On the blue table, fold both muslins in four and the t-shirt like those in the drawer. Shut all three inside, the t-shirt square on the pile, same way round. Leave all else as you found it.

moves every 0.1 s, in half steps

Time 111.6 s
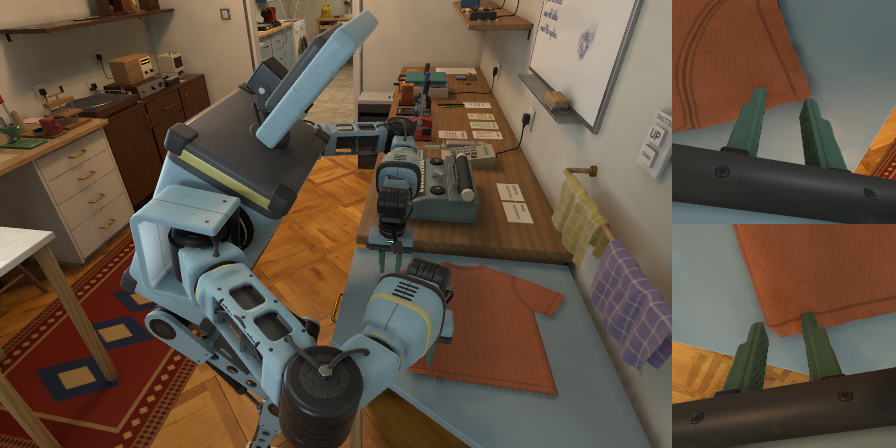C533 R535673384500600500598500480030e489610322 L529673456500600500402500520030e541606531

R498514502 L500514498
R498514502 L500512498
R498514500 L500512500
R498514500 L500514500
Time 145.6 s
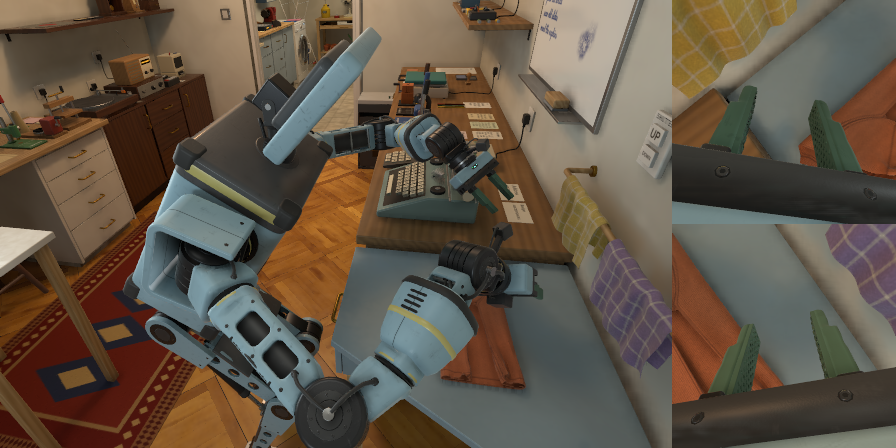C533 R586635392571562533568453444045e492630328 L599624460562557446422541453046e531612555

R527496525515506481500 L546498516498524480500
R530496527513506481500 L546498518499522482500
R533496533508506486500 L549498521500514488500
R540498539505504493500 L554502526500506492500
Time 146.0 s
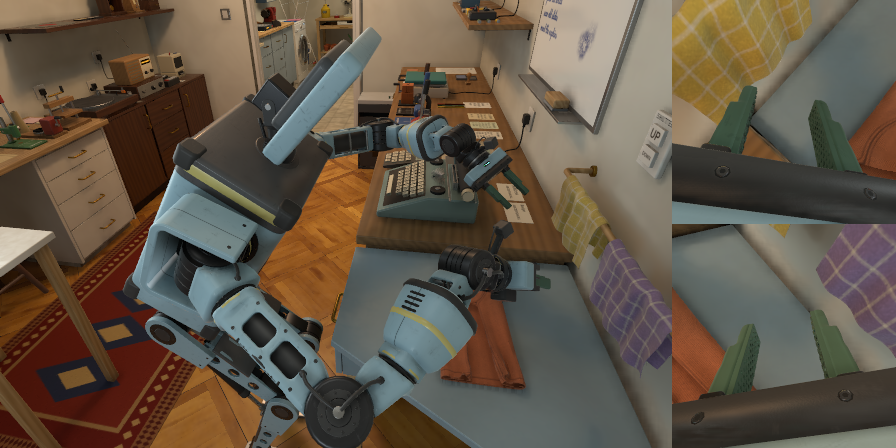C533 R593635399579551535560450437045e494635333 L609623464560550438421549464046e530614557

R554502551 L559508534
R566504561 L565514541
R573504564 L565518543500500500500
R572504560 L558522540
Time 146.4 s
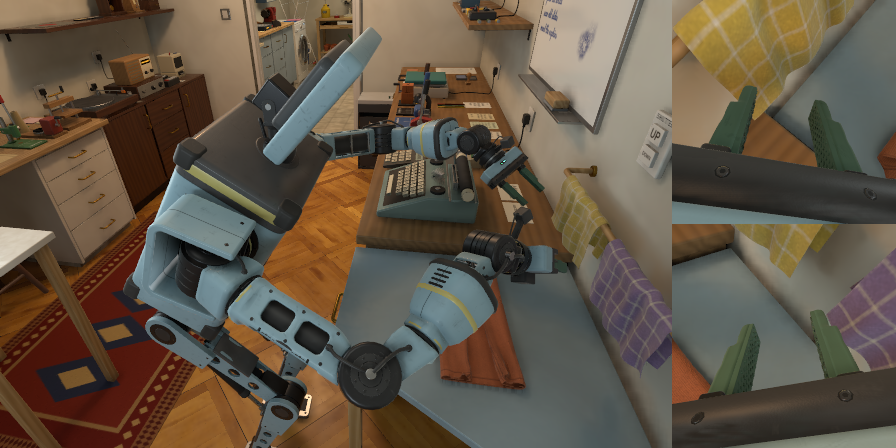C533 R609635412579551535560450437045e505634347 L624627473560550437421550464046e531616554

R562506547 L547532534
R551508535500500498505 L536544530500500500504e504510491
R539506523 L526546520e501512494
R527504515 L517536513e501516494
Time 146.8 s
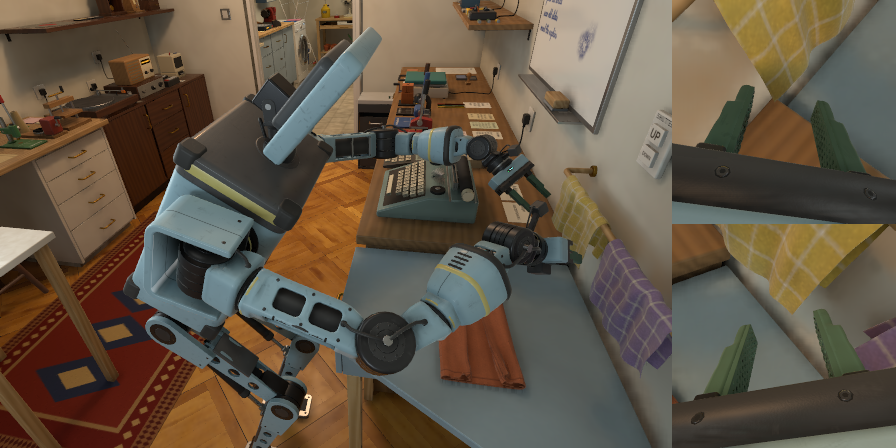C533 R619637419579550535559450437050e512631360 L631636478560550437421550465050e532618552

R513502506 L507524507
hold
hold
R500500500
hold
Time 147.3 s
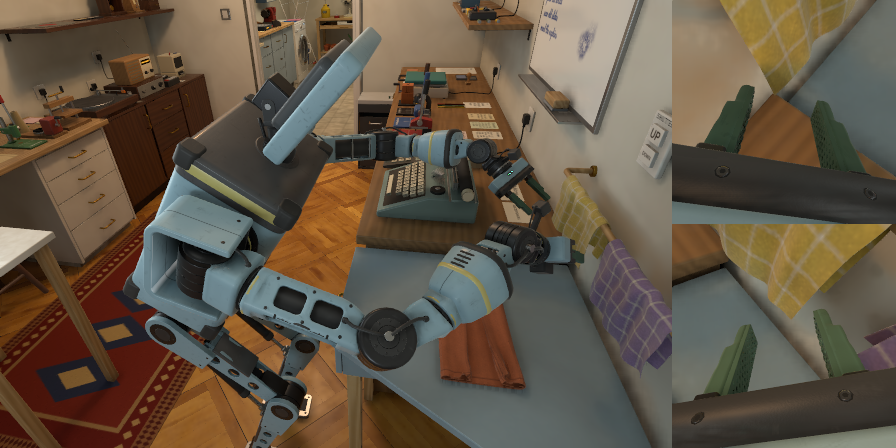C533 R620637420579550535559450437050e513630361 L632638479560550437421550464050e532620551

hold
hold
R504502501 L504500499
R508504500 L508500499
R511506502 L511502496
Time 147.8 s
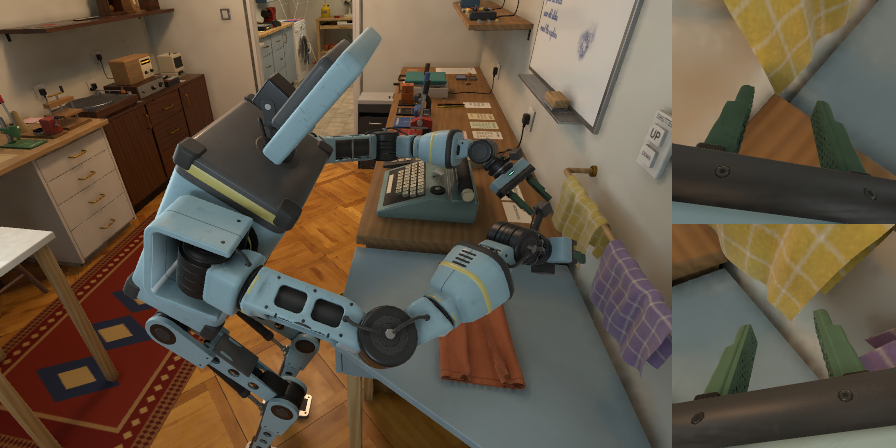C533 R621638420579550535559450437050e513630362 L633638478560550437421550464050e533620550

R514508501 L515504495
R517508503 L517504495
R517510503 L517506495
R517510505 L515508493
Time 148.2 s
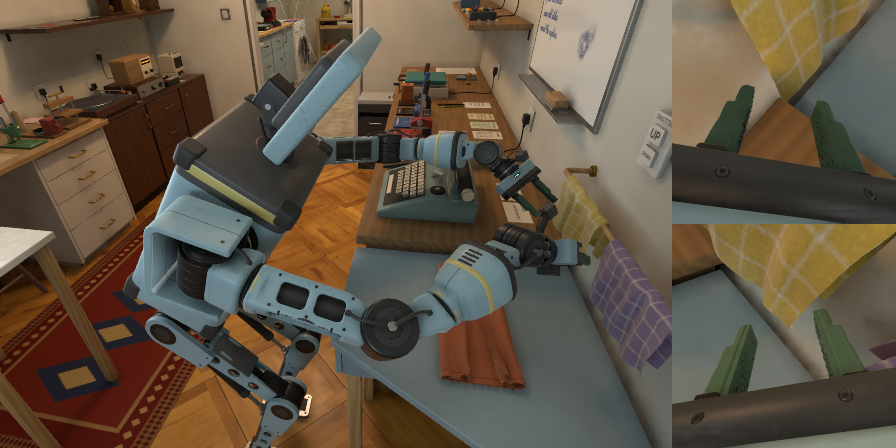C533 R625640420579550535559450437050e514629365 L636639477560550437421550464050e535621546

R519512505 L515510491
R518512509 L514512487
R518512509 L514512485
R514508510 L511510484
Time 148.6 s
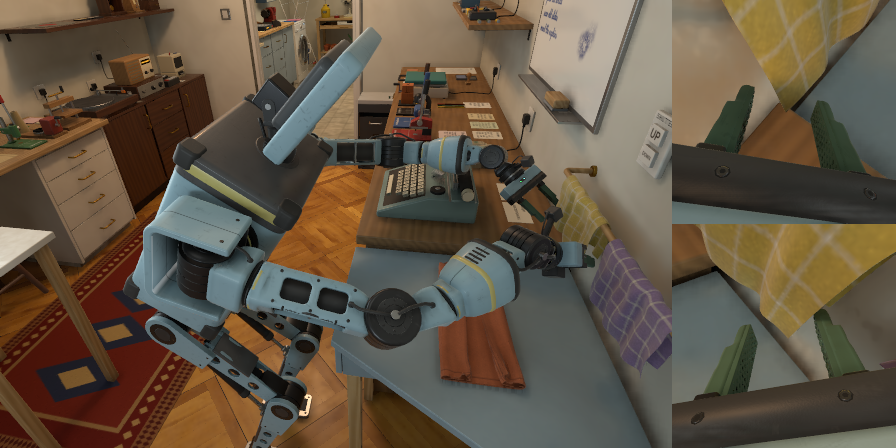C533 R629642422579550535559450437050e516628371 L639641474560550437421550464050e537622542

R512504508 L508506486
R506504509 L502502487
R504502509 L500500492
L499500496
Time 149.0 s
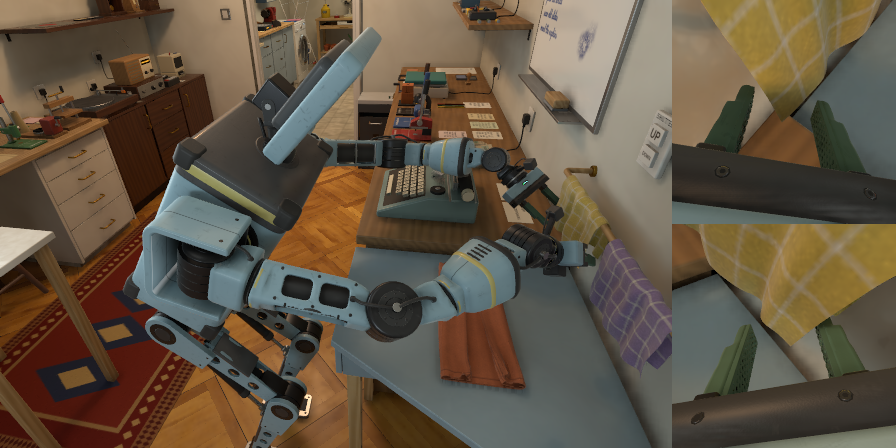C533 R630643424579550535559450437050e517627374 L640642472560550437421550464050e538622539

L500500498
hold
hold
hold
R500500500500500500490 L500500500500500500489
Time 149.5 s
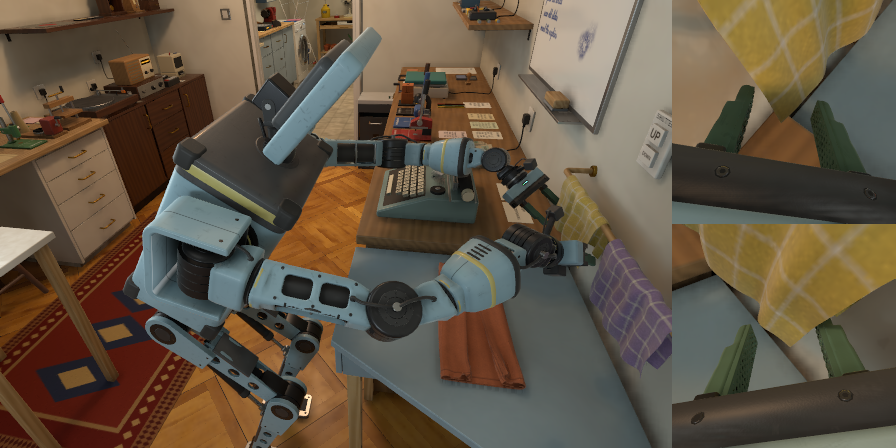C533 R630643424579550535559450437050e517627374 L640642472560550437421550464049e538622539

hold
hold
hold
R500500500500500500489 L500500500500500500490
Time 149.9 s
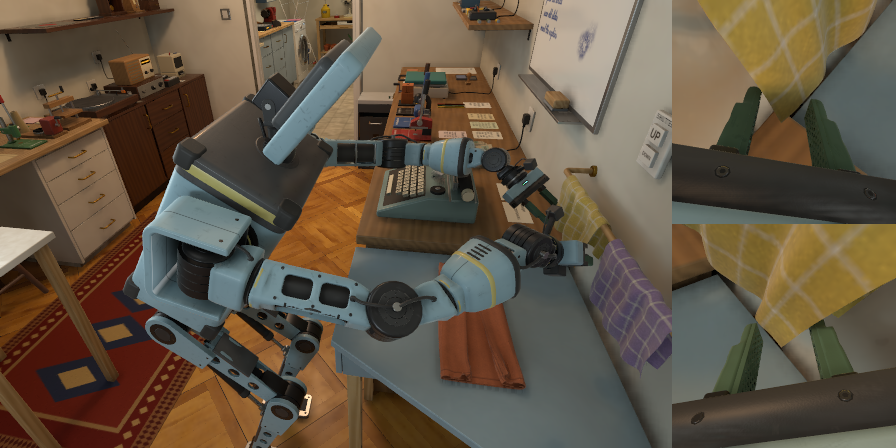C533 R630643424579550535559450437033e517627374 L640642472560550437421550464032e538622539

hold
hold
hold
R500500500500500500490 L500500500500500500489
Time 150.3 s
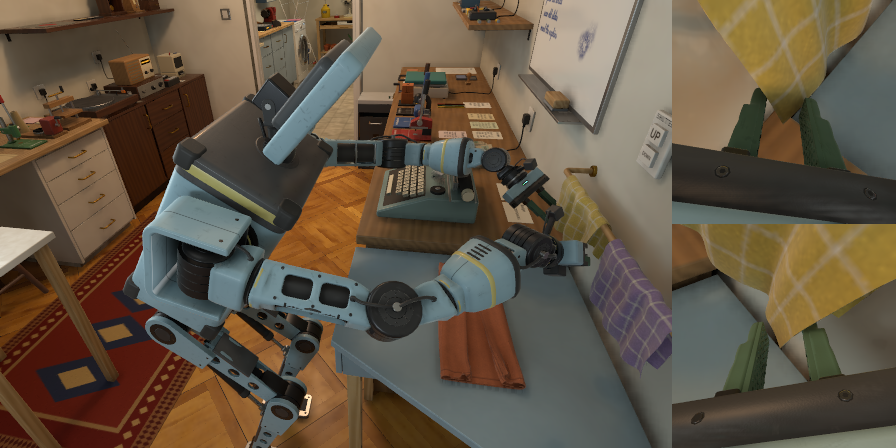C533 R630643424579550535559450437022e517627374 L640642472560550437421550464022e538622539

hold
hold
hold
hold
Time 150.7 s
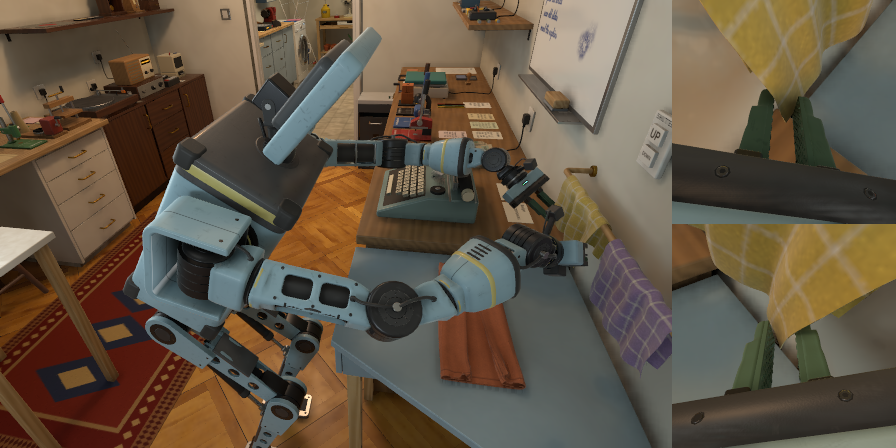C533 R630643424579550535559450437019e517627374 L640642472560550437421550464018e538622539

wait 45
R500500500500500500491 L500500500500500500491
hold
hold
R500500500500500500497
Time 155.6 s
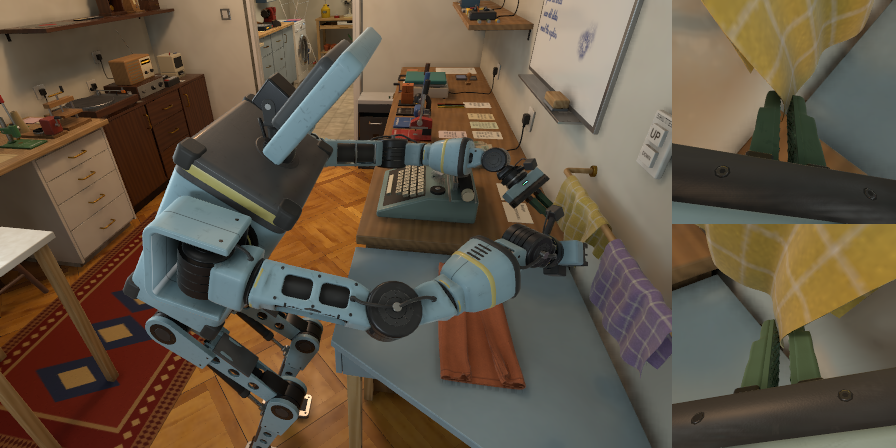C533 R630643424579550535559450437010e517627374 L640642472560550437421550464008e538622539

hold
R500500500500500500505
hold
hold
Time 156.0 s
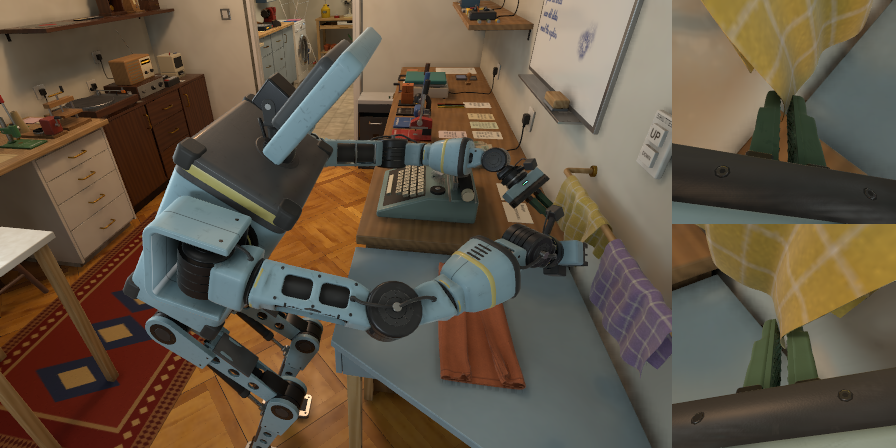C533 R630643424579550535559450437008e517627374 L640642472560550437421550464008e538622539

R500500500500500500495 L500500500500500500495
hold
hold
hold
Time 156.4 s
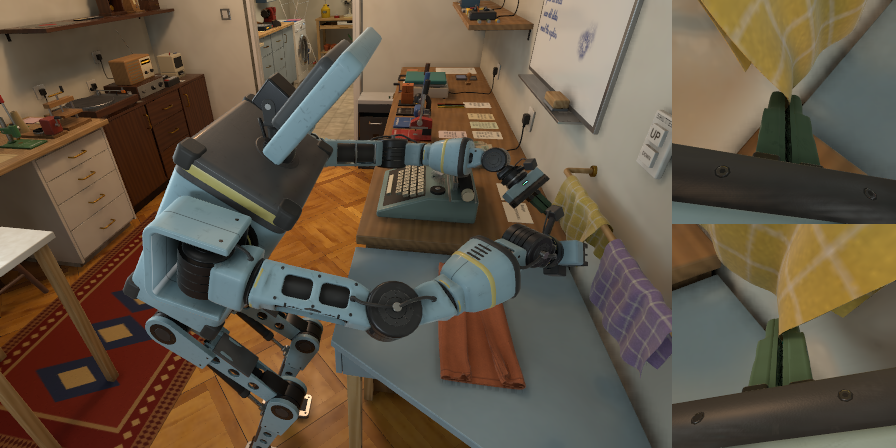C533 R630643424579550535559450437002e517627374 L640642472560550437421550464001e538622539

hold
hold
hold
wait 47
R490494502 L490496502
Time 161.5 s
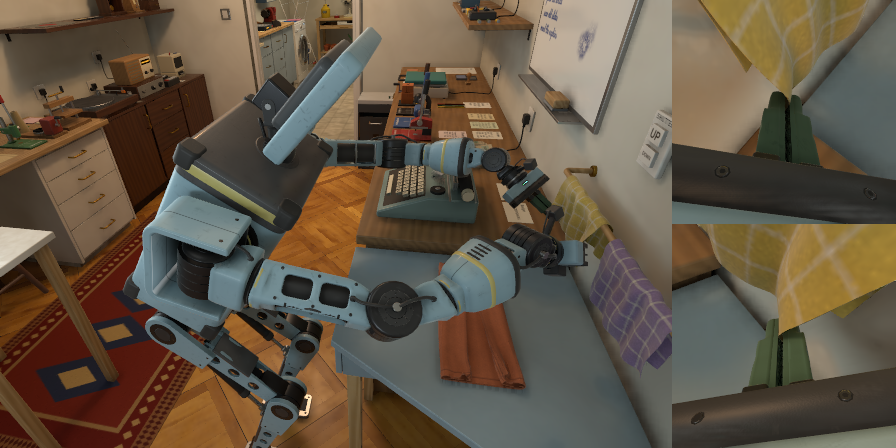C533 R630643424579550535559450437002e517627374 L640642472560550437421550464001e538622539

R478488504 L478490504
R468480504e496502468 L467484508
R462474505 L461478507
R460468505500500502500 L459472508500500502500
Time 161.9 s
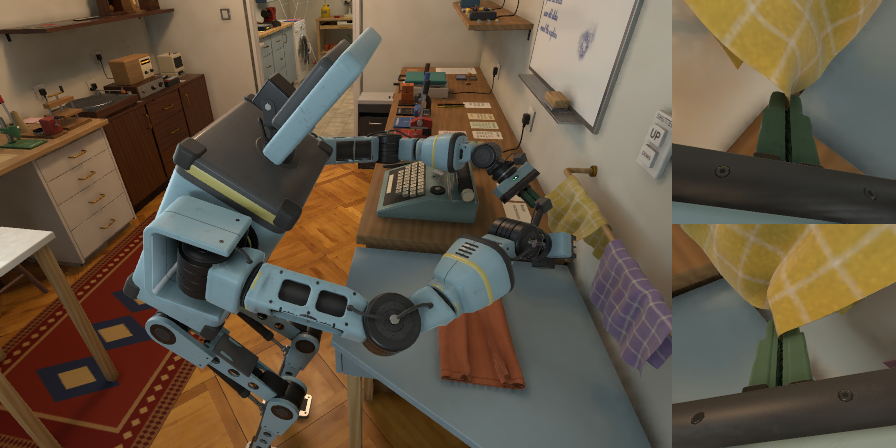C533 R623638425579550535559450437002e515628367 L632638473560550437421550464001e535621547

R460464505501500504500 L461466507
R462458505501498504500 L463460509501500504500e484472534
R464456503501500506500 L465456507501500506500
R466454504501500506500 L467454506501502506500
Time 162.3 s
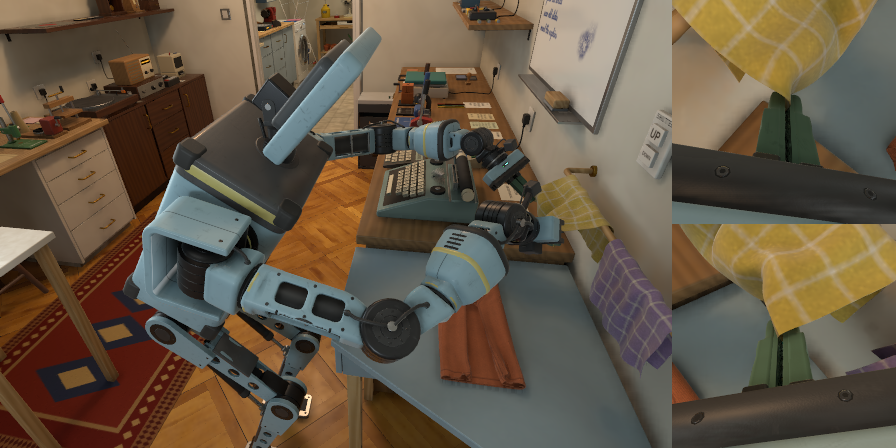C533 R615630426578552535561452437002e514627363 L625630475559552438420548464001e531615554

R470452504501500506500 L469452506501502506500
R472450503501500506500 L471448506501500506500
R472452503501500508500 L472450503501500508500
R474450503501500508500 L476450501501500508500
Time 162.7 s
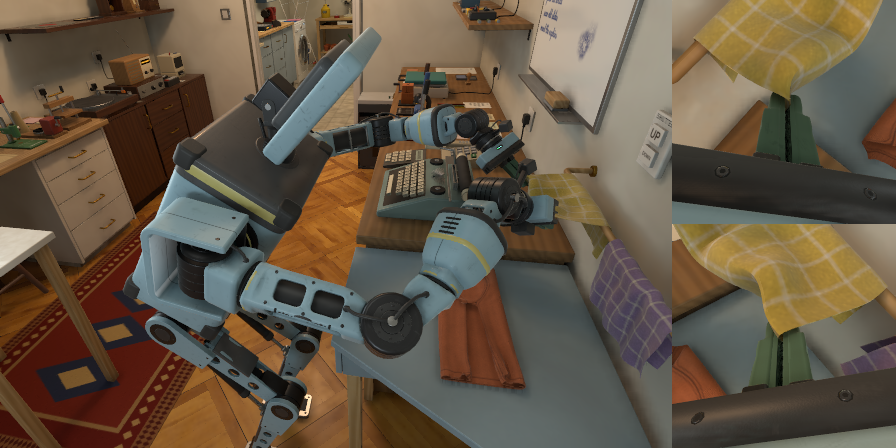C533 R608618427575556535563456436002e515622361 L617617476556555438417544465001e530610557

R476450501501500508500 L478448500501500508500
R478448500502498510500 L478448502502500510500
R480448500502500510500 L480448502502500510500
R479448498502500510500 L480448500502500510500e501466496
